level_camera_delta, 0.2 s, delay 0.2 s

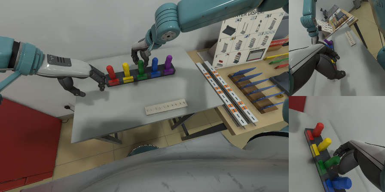R -17 331 372, 2 100 -1, -70 2 71, 34, tips 15 22 124, 24 71 126, 6 71 126. L -177 269 178, 0 100 0, -88 0 -48, 45, tips 15 -17 124, 23 -77 125, 6 -77 125. Base. Camera 422, 0 87 50, 100 0 0

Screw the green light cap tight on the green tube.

R499499502500435501501t500500500m500500500 L500500500500500500501t500500500i500499500m500501500 B500500500
